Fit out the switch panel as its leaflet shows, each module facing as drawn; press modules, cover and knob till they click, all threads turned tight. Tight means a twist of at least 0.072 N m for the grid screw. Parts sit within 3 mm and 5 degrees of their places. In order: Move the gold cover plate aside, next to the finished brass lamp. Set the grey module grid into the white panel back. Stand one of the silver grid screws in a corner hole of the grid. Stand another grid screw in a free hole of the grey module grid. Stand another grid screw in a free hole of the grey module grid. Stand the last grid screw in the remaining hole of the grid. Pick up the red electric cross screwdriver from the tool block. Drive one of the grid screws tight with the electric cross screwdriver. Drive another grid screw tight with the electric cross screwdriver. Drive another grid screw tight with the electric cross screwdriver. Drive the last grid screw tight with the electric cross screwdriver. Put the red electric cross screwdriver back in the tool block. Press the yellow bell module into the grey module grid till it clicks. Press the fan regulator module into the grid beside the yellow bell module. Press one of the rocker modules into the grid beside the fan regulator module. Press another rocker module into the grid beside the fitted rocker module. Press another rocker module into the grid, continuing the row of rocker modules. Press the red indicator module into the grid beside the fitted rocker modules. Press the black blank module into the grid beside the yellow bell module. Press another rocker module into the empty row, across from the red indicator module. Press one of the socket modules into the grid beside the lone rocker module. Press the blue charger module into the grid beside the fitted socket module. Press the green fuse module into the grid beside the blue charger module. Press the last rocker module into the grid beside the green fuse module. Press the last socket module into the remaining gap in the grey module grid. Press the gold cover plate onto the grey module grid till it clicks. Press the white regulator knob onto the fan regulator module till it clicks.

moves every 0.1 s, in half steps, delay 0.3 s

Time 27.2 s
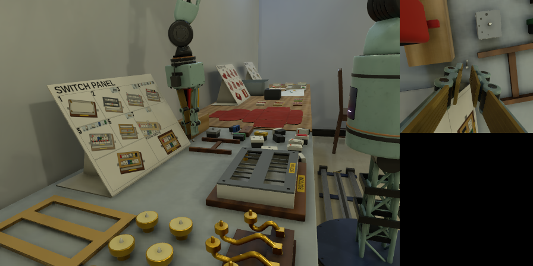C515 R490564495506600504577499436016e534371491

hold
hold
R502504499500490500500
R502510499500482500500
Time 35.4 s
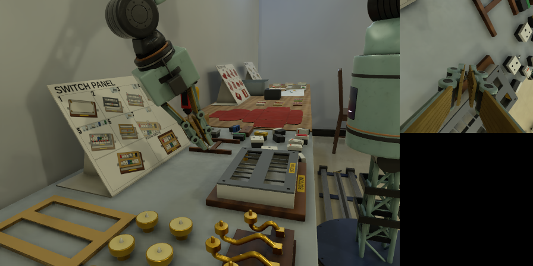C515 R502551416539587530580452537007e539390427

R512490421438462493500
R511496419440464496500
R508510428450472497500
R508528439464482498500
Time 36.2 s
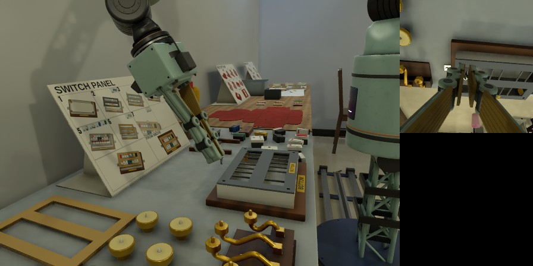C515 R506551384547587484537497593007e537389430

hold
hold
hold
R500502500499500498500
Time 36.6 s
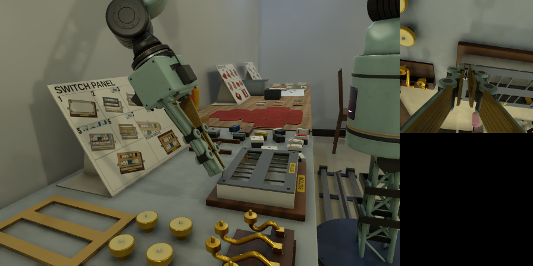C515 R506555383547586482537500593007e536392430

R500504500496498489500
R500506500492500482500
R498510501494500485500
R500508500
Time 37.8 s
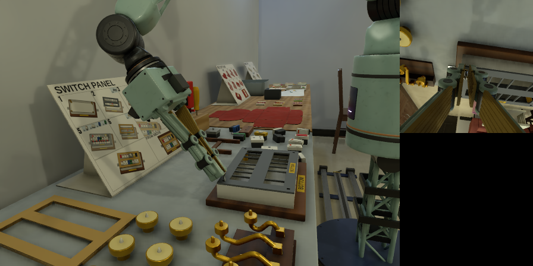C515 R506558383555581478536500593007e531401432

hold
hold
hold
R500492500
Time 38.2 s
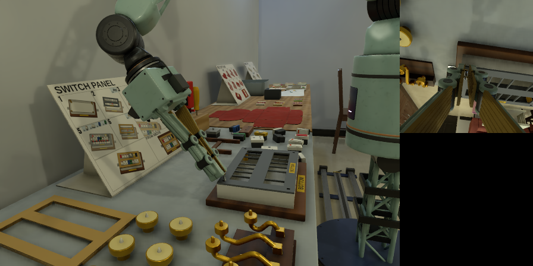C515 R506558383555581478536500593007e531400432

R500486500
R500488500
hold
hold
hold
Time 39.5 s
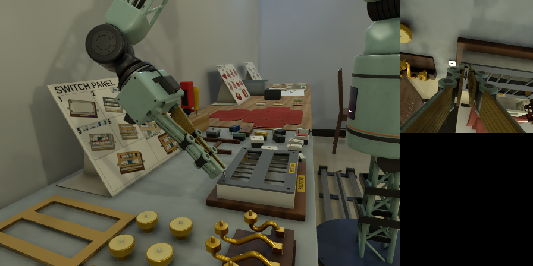C515 R506556383565572475536500593007e527410435

hold
R500502500498502501500
hold
R500500500
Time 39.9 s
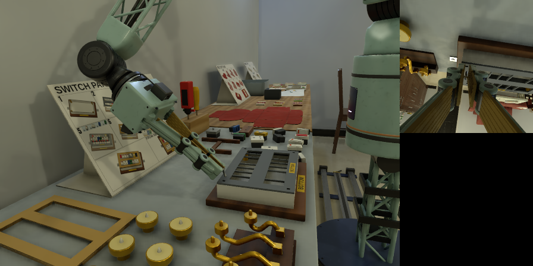C515 R505557383570565472536501593007e524417437

hold
R501504497
R498508497
R498512497
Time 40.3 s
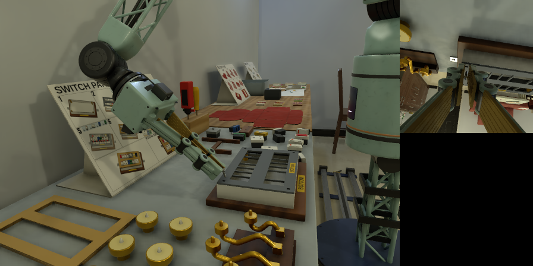C515 R505557383570565471537502593007e523417437

R500512500
R500510500
R500510500
R500512500
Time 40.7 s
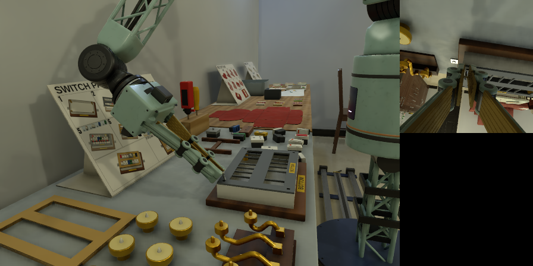C515 R505559383570565471537502593007e523418437

R500500500
hold
hold
hold
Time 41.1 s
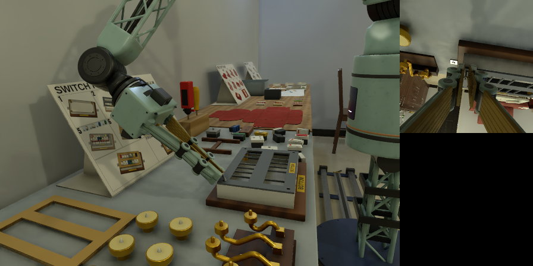C515 R505559383570565471537502593007e523420437

hold
hold
R500492500
R500486500
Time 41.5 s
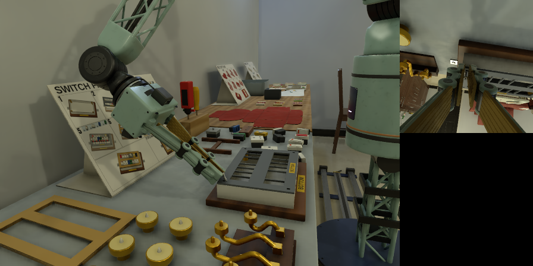C515 R505559383570565471537502593007e523419437

R500488500
hold
hold
hold
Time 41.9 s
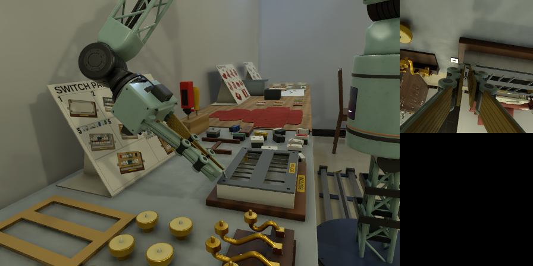C515 R505557383570566471537502593007e523418437

R500502500
R501504502
R501508502
R500510500
R500512500
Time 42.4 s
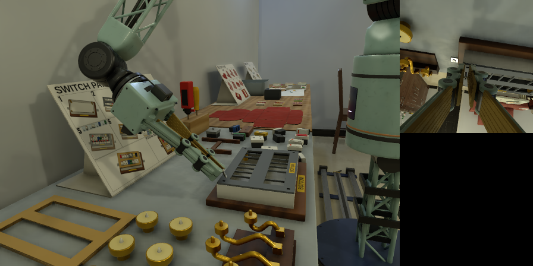C515 R505557383570565471537502593007e523417437

R500510500
R500508500
R500500500
hold
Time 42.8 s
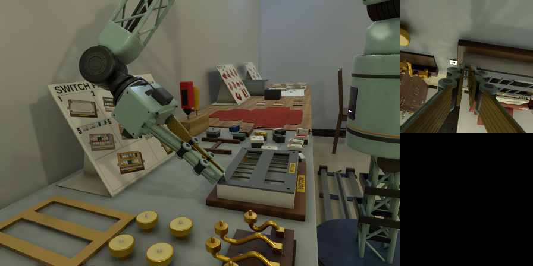C515 R505559383570565471537502593007e523419437

hold
hold
hold
hold
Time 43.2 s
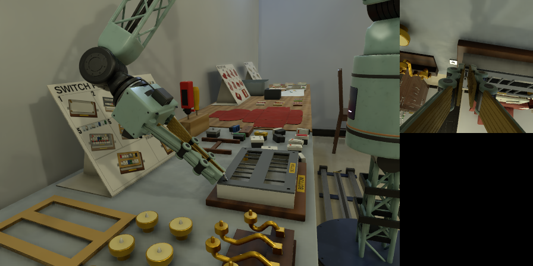C515 R506559383570565471537502593007e523419437

hold
R500502500
hold
R500504500
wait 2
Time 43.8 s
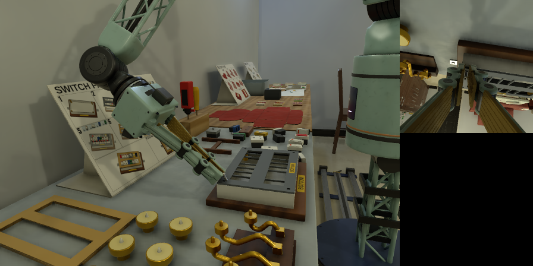C515 R505559383570565471537502593007e523419437

hold
hold
R500502500
hold
R501502502
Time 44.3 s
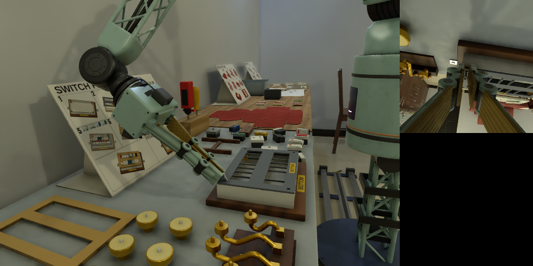C515 R505559383570565471537502593007e523420437

R503502501
R503504498
R500504496
hold
R498502497
R499502498
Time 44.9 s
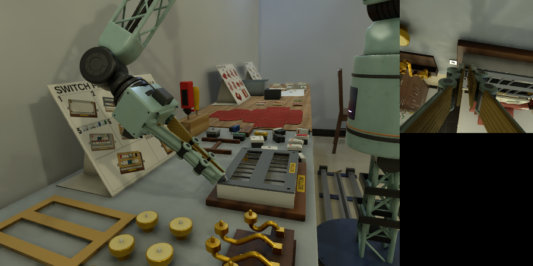C515 R506559383570565471537502593007e523419437

R498502501
hold
R500504504
R500502504
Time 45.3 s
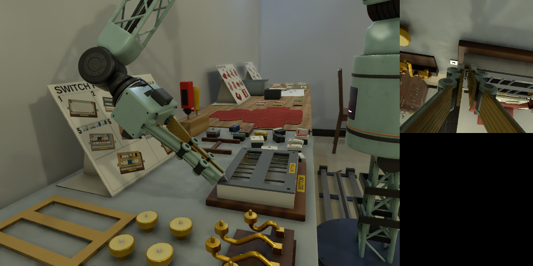C515 R505559383570565471537502593007e523420437

R500502504
R502502499
R502504499
hold
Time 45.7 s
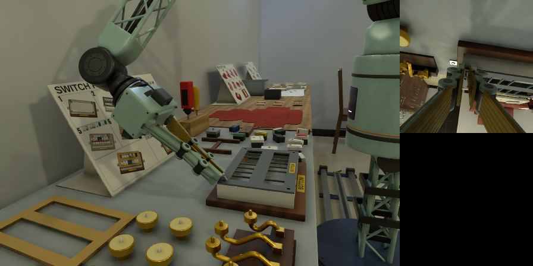C515 R505560383570565471537502593007e523420437

hold
hold
hold
hold
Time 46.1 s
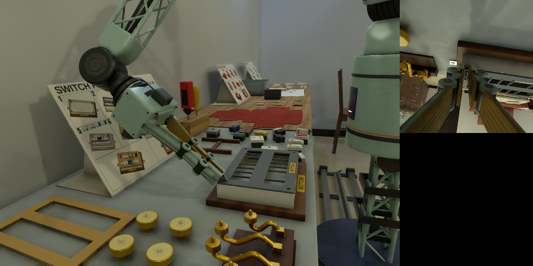C515 R505560383570565471537502593007e523420437

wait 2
R503504501
R504502500
R507502500
R506504499
R501504497503502501500
R499504498
R499504498500500500500
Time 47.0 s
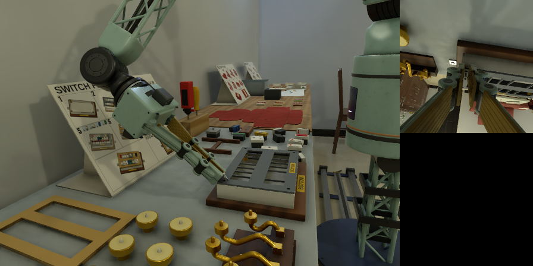C515 R506560383570565471537502593007e523419437

hold
R500504500
hold
R500504500500498500500
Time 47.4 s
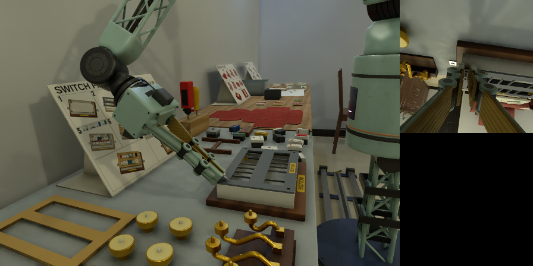C515 R506560383570565471538501593007e523419437

hold
hold
R502502499
R502502499
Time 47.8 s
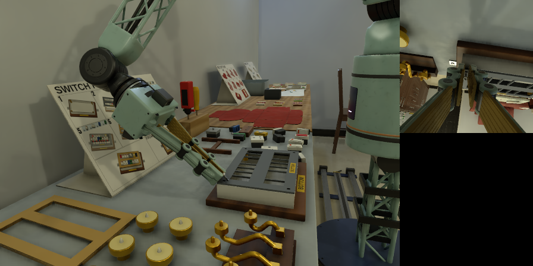C515 R505560383570565472537501593007e523420437

R501502502
R501504502
hold
R500506500
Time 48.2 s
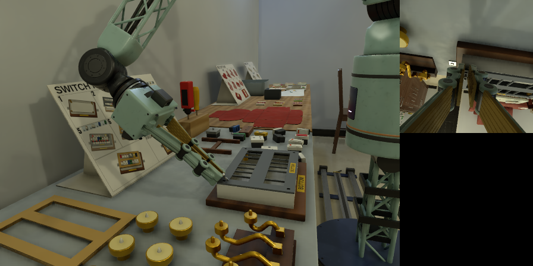C515 R505560383570565472537501593007e523420437

hold
R503504501
R507502500
R506502499
R507502496
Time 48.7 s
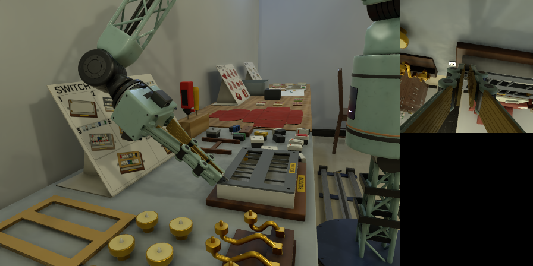C515 R505560383570565471537501593007e522421437

hold
R504504495
R502504496499498498500
R500504500499496498500
